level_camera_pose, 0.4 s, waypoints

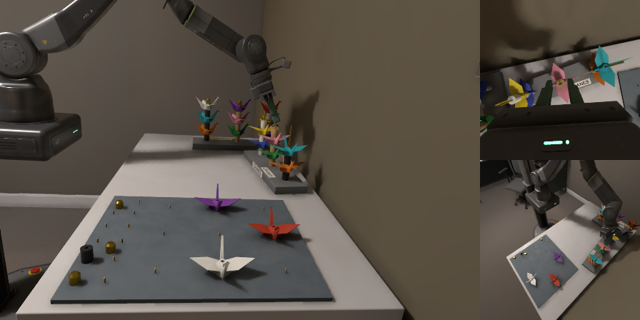R 128 193 1070, 42 91 -1, -2 0 -100, 30. Base. Camera 381, 2 31 95, 100 -7 0
R532548518542591499498500400030 B500500500

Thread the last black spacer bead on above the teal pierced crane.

R523540504542591495488500401033
